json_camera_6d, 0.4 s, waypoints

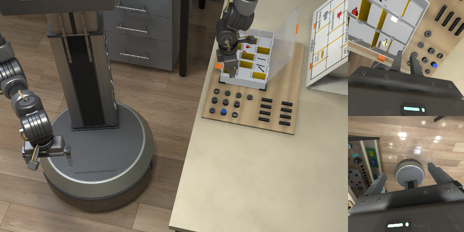R -382 146 1600, -1 57 82, -100 6 -5, 110. L 213 -164 1903, 17 58 80, 4 81 -59, 22. Base. Camera 1554, 1 -57 -82
{"right": {"position": [-0.382, 0.146, 1.600], "rotation": [0.081, 0.818, -0.570, -0.997, 0.063, -0.051], "gripper": 0.110}, "left": {"position": [0.213, -0.164, 1.903], "rotation": [0.985, -0.133, -0.114, 0.040, 0.805, -0.591], "gripper": 0.022}, "base": [0.000, 0.000, 0.000]}

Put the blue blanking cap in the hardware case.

{"right": {"position": [-0.382, 0.146, 1.600], "rotation": [0.081, 0.818, -0.569, -0.997, 0.063, -0.050], "gripper": 0.110}, "left": {"position": [0.194, -0.101, 1.860], "rotation": [0.937, -0.317, 0.143, 0.342, 0.760, -0.553], "gripper": 0.031}, "base": [0.000, 0.000, 0.000]}
